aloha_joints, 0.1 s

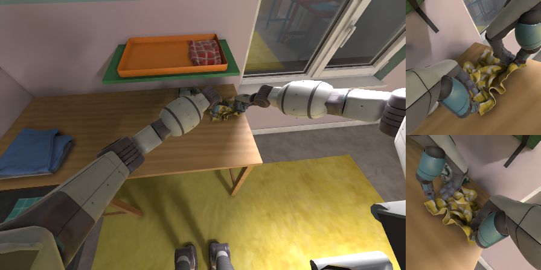R joints 80 51 -102 84 53 -26 39, 766 -297 50, 4 2 -100, 95 31 5, 0, tips 21 53 151, 28 70 154, 6 67 153. L joints 57 8 -63 72 20 -63 44, 773 -147 52, 1 -1 -100, -97 26 -1, 17, tips 21 -39 153, 31 -77 155, 6 -76 154. Torso joints 558. Base. Head -6 54. Camera 114 -7 748, 58 -6 -81, -10 -100 0
[0.999, 0.134, -1.105, 1.253, 0.349, -1.096, 0.762, 0.15, 0.021, -0.039, 0.153, 0.031, -0.077, 0.155, 0.006, -0.076, 0.154, 1.397, 0.892, -1.776, 1.466, 0.926, -0.462, 0.683, 0.00, 0.021, 0.053, 0.151, 0.028, 0.070, 0.154, 0.006, 0.067, 0.153, 0.558, 0.000, 0.000, 0.000, -0.099, 0.951]

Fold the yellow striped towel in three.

[1.000, 0.127, -1.102, 1.240, 0.342, -1.096, 0.771, 0.18, 0.021, -0.036, 0.153, 0.031, -0.079, 0.155, 0.005, -0.079, 0.154, 1.396, 0.891, -1.777, 1.465, 0.926, -0.461, 0.683, 0.00, 0.025, 0.075, 0.141, 0.029, 0.052, 0.147, 0.007, 0.060, 0.150, 0.558, 0.000, 0.000, 0.000, -0.097, 0.951]
